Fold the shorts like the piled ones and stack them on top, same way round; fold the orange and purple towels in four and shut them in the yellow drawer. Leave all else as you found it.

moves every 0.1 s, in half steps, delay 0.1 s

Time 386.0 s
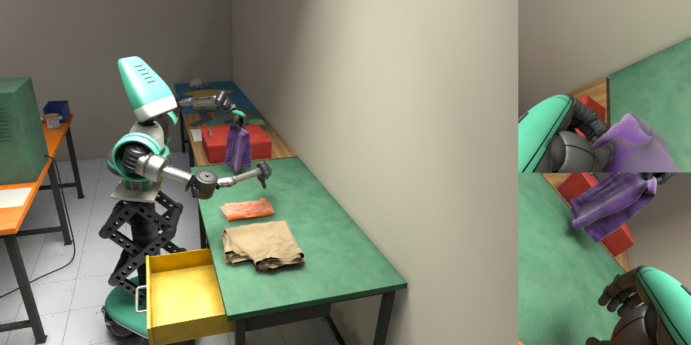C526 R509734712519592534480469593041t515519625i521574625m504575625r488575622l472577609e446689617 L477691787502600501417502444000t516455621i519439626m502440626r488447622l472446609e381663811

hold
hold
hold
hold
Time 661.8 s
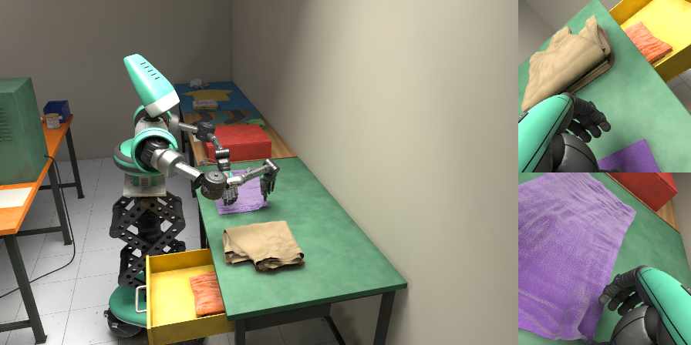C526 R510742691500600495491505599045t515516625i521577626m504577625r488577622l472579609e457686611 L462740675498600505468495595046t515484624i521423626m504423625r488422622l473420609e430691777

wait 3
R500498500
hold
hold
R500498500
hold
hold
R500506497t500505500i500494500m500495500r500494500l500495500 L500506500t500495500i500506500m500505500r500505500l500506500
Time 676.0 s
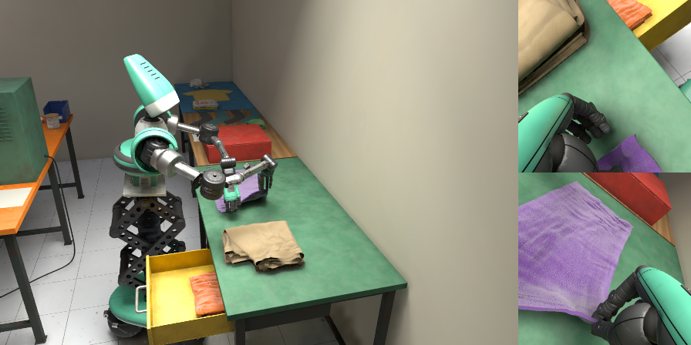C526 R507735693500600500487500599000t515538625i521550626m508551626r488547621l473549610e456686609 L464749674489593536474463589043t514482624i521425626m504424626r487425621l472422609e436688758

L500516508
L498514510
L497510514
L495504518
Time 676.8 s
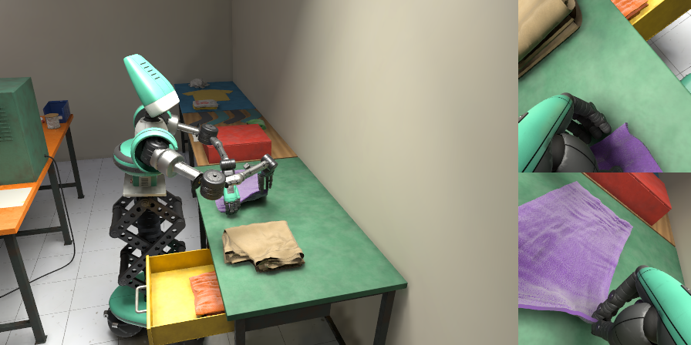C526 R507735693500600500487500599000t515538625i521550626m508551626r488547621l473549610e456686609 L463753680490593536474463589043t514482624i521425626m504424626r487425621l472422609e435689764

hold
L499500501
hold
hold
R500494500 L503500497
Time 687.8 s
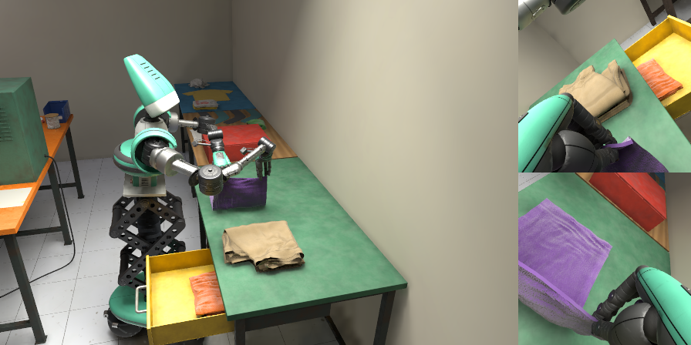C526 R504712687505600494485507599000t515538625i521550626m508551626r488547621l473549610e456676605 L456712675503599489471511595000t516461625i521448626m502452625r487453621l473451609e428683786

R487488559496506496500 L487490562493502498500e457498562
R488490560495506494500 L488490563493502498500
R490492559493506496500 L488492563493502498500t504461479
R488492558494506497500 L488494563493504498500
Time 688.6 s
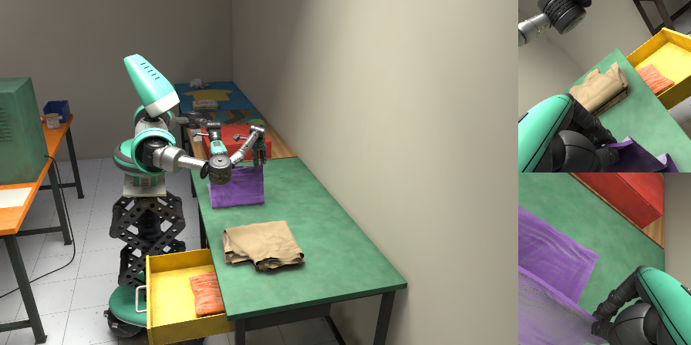C526 R500710713510598485495515599000t515539625i521550626m508551626r488547621l473549610e464673623 L450710702506597478475523594000t516461625i521448626m502453625r487453621l473451609e403684810

R488520558496504496500 L488520560493502498500
R488526558496504496500 L488526560494504500500
R490528556496504496500 L490528559494504500500
R490528553496504496500 L490530556493502498500
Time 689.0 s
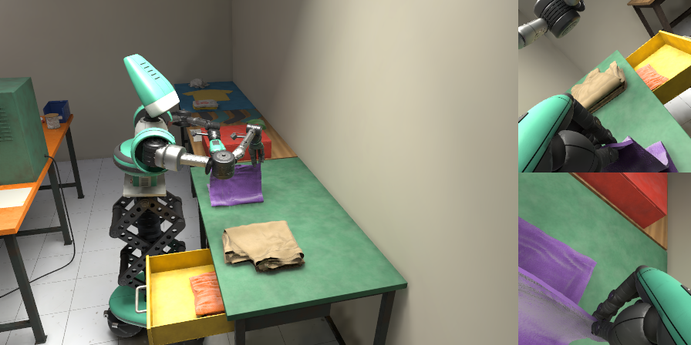C526 R497715725512598482499518598000t515539625i521550626m508551626r488547621l473549610e466674634 L448715715507596473477528593000t516461625i521448626m502453625r487453621l473451609e388684817

R490530551496504496500 L490530553493502498500
R490532548496502496500 L490532551494502500500
R490536545496502496500 L490536548496500501500
R492538544497502497500 L491540546496500498500
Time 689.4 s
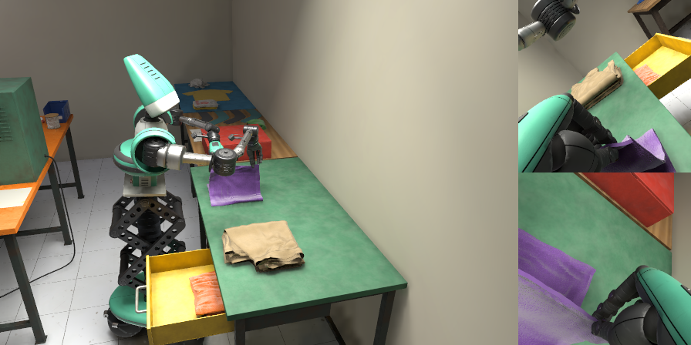C526 R495723737514596478502522597000t515539625i521550626m508551626r488547621l473549610e466676644 L446723727507594468478533592000t516461625i521447626m502453625r487453621l473451609e376683820

R493542542497502497500 L491544546496500498500
R492546541497502497500e494508544 L492546544496500498500
R492546538497502497500 L492548541496500498500
R495538530497502497500 L493540531497500500500
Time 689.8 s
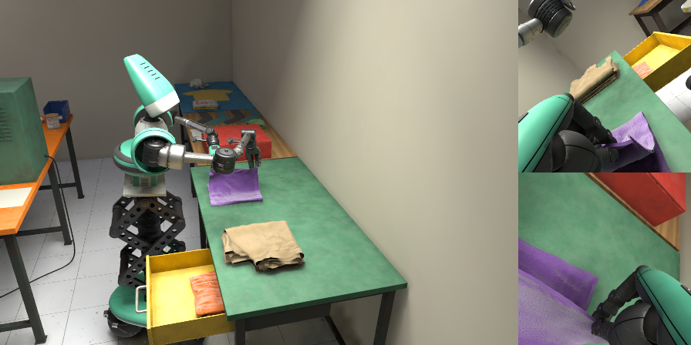C526 R493732746516596475504525597000t515539625i521550626m508551626r488547621l473549610e465678654 L444732736509593465478536591000t516461625i521447626m502453625r487453621l473451609e369681821

R497528520 L495528521
R498514510 L498514510
L499504501500500500500
hold
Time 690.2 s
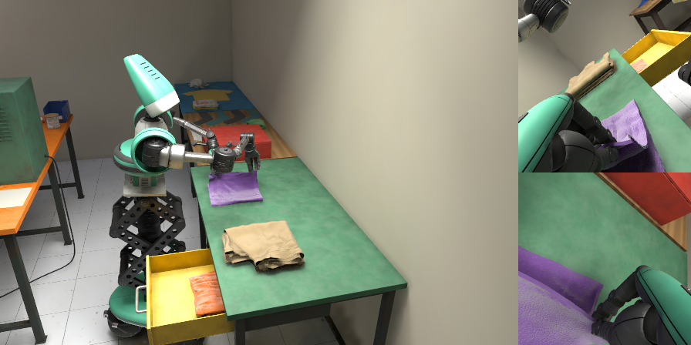C526 R493736749516595474504525597000t515539625i521550626m508551626r488547621l473549610e464680657 L444736739508593464478537590000t516461625i521447626m502453625r487453621l473451609e367681821

hold
R497506506497500500500 L498506507499500499500
R497512514 L497512514496500498500
R495520521496500498500 L495520518
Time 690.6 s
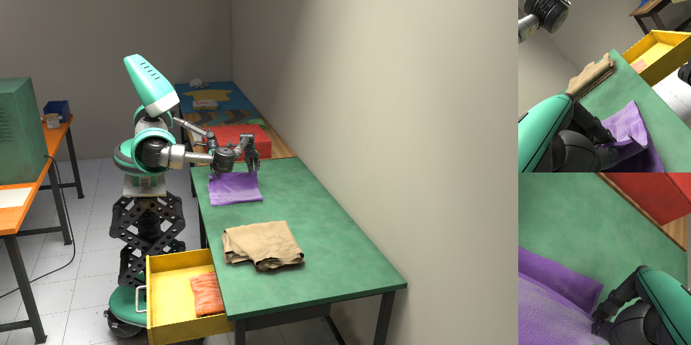C526 R493737749516595473504526596000t515539625i521550626m508551626r488547621l473549610e463680659 L443737740509593463478538590000t516461625i521447626m502453625r487453621l473451609e367681821

R495524524 L495526518496500498500
R492528524497500497500 L494528517494500500500
R494528522497498497500 L494528517494500500500
R494528520496498498500 L494530514494500500500
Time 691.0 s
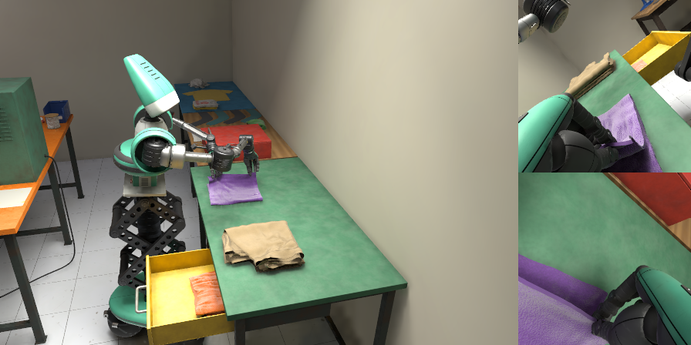C526 R491743754517594471504529596000t515539625i521550626m508551626r488547621l473549610e461682666 L442743744509591460478541588000t516461625i521447626m502452625r487453621l473451609e365682820

R497530517 L494530514496500498500
R497534517497500500500 L495532513494500497500
R497532514497500500500 L497532511494500497500
R495526510497500500500 L497526508496500498500e504506499
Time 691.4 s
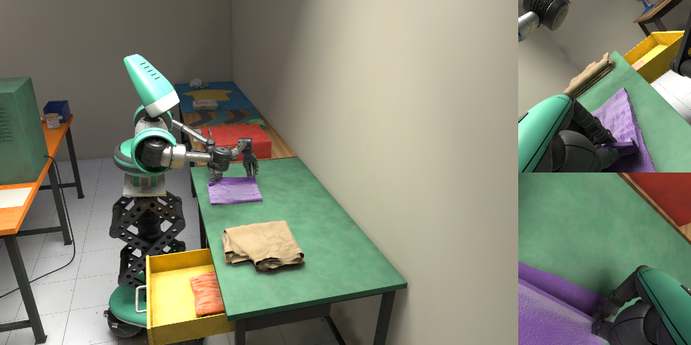C526 R491750758517593469504531595000t515539625i521550626m508551626r488547621l473549610e457685672 L441750746511589456479545587000t516461625i521447626m502452625r487453621l473451609e365685820

R498518507 L498518504497500500500
R500508503 L499508501
hold
hold
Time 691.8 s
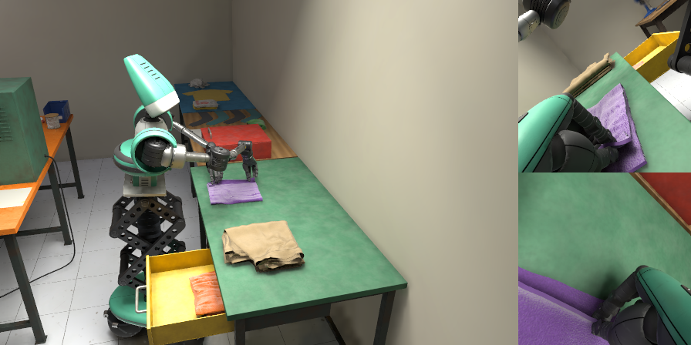C526 R490753759517593468504532595000t515539625i521550626m508551626r488547621l473549610e456686674 L441753747511588454479547586000t516461625i521447626m502452625r487453621l473451609e365685820

hold
R500498503t504536482i498481491m496489494r499501501l499501500 L500498503t503465482i498522490m503507495r500498500l499499500
R498498507t502518492i500496498m496499497r499509501l498507501 L500496506t501483492i499507497m502498498r500492501l498493501
R497496508t501496498i500511500m497511499r500516501l498516501 L498496507t499505499i500492499m500490499r500482502l498481501
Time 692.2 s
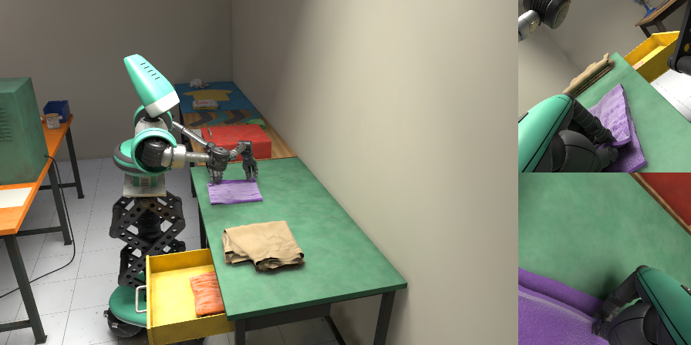C526 R490753760517593468504532595000t514540625i522552626m504552626r487549622l472551610e456686675 L441752748511588454479547586000t517460625i521446627m504451625r487451622l472449610e365685820

R498496507t501486499i499515499m500513499r500517500l500520500 L497496508t498514500i500487499m500486500r499482500l500483500
R500496506t501483500i499514498m500515499r501512500l501514499 L497496508t498516500i500486498m500485500r501487500l501487499
R498496507t500487501i500510499m500509500r500507499l501505499 L498496507t499512500i500490499m501488500r501494499
R497494508t500496500i500503500m500504500l501501499 L498496507t500504500i500497500m500494500l501497499
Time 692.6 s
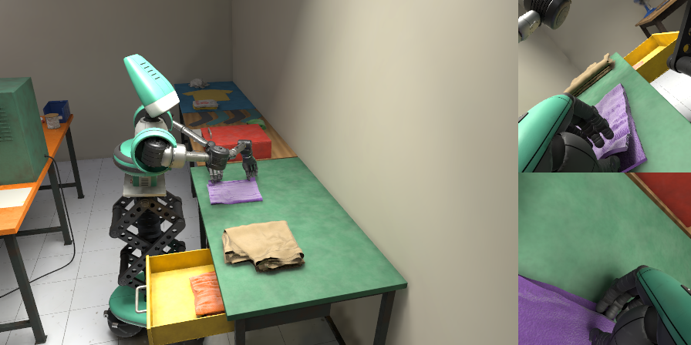C526 R490752762517593468504532595028t515525624i521568625m504568625r488567622l472569610e455685676 L441752750511588454479547586027t515475624i521431625m504433624r488433622l472431609e364684820

R498494507i500500501m500500501 L498496507m500498501
R498496507t500502500 L497496506
R497496506l500501500 L497496506t500499500i500501500
R498498504 L498496504
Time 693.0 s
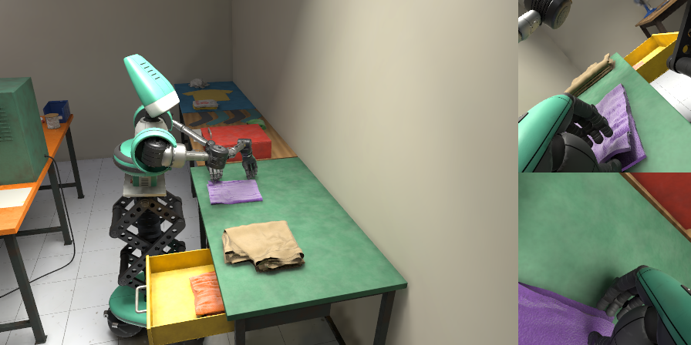C526 R489751763517593468504532595026t515526624i521567625m504568626r487568621l473569609e454685678 L440751751511588454479547586027t515474624i521432625m504432625r488432622l473430609e363682820

hold
hold
hold
R496482507503502497500t500494501i500506500m500506500r500505500l500506500 L497484511504498502500t500506500i500494500m500494500r500494500l500494500
R491466514509506495500t500491501i500509500m500509500r500509500l500509500 L495470521508494503500t500509500i500491500m500491500r500491500l500491500
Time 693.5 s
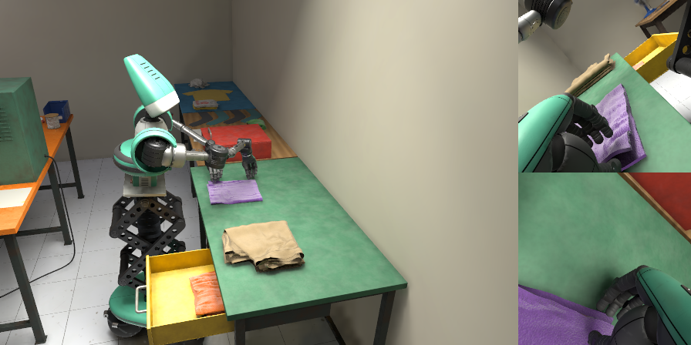C526 R489751763517593468504532595026t515526624i521567625m504568626r487568621l472570609e454685678 L440751751511588455479547586027t515474624i521432625m504432626r488432622l473430609e363681821

R493454507513510496500t500492500e522478471 L497458520513488505500
R499452490514516500500r500504500 L502452514514482506500m500496500
R508450471514520503500 L510450510515476510500
R513454455511522506500t500499500 L517454509517474512500
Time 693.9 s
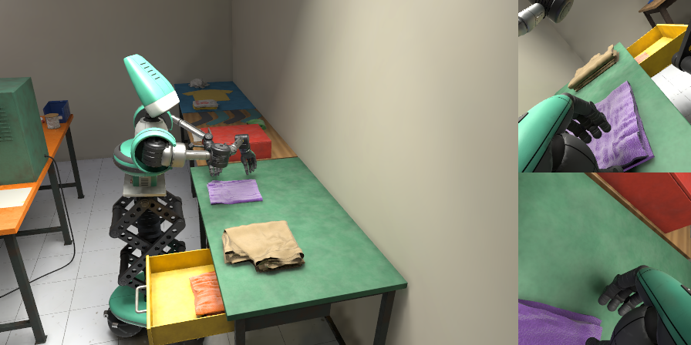C526 R488741764517595475513523596043t515518624i521576626m504576626r487577621l472579609e460681669 L440742756511593464468537587044t515482624i521424625m504423626r488423622l472421609e358672821

R516460447511522506500 L520460509515474510500
R514468445510524507500 L521466508515474510500
R517476445510526507500 L527474508512472510500
R517482445507528507500 L532480508508470512500
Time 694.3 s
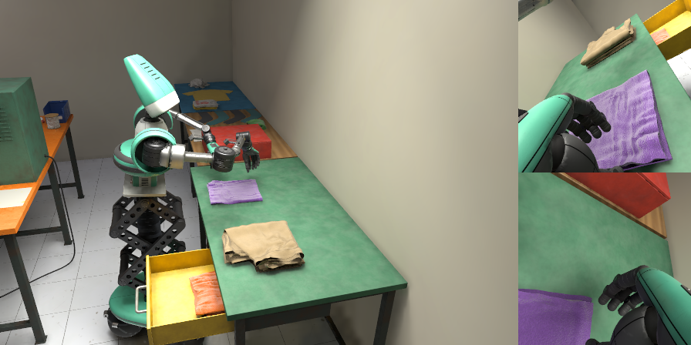C526 R491733753509598481529515594044t515517624i521576626m504576626r487577621l472579609e464680654 L444734759509597478449524583044t515483624i521424625m504423626r488423622l472421609e356668821

R519484444507528507500 L538482508505470511500
R520486443507530507500e506490442 L542484510507470510500
R522488441507530507500e503492445 L546486511507470510500
R522488444505530506500 L548488510508468512500
